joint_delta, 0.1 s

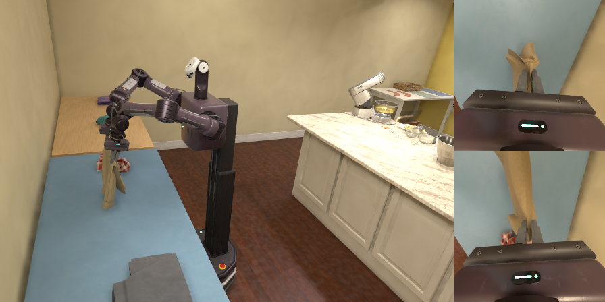R joints 120 33 -115 101 -73 11 67, 536 -149 1079, 21 -1 -98, 98 -2 21, 8. L joints 118 17 -113 93 -71 14 75, 538 48 1077, 21 0 -98, 98 -1 21, 8. Torso joints 780. Base. Camera 722 1547 1846, -44 -79 -42, -89 45 8

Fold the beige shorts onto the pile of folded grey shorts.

R555490481499503532503496 L540500501498494523498498 T498 B500500500
